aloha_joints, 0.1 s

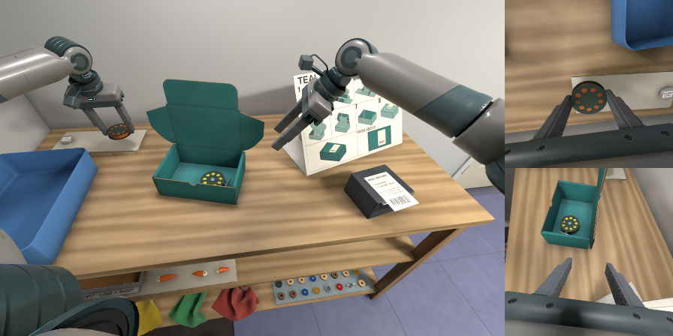R joints 88 6 -79 72 107 -73 139, 636 186 144, -14 54 -83, 97 26 0, 70. L joints 113 85 -111 92 82 -81 40, 531 704 83, 20 13 -97, -54 84 0, 71. Torso joints 581. Base. Head 24 44. Camera 131 49 530, 65 28 -70, 40 -92 1
[1.978, 1.483, -1.943, 1.608, 1.438, -1.418, 0.697, 0.55, 1.535, 0.113, -1.377, 1.262, 1.862, -1.271, 2.421, 0.55, 0.581, 0.000, 0.000, 0.000, 0.411, 0.771]

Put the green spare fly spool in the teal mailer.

[2.011, 1.588, -1.882, 1.893, 1.420, -1.544, 0.859, 0.50, 1.535, 0.112, -1.377, 1.261, 1.862, -1.271, 2.421, 0.55, 0.581, 0.000, 0.000, 0.000, 0.414, 0.770]
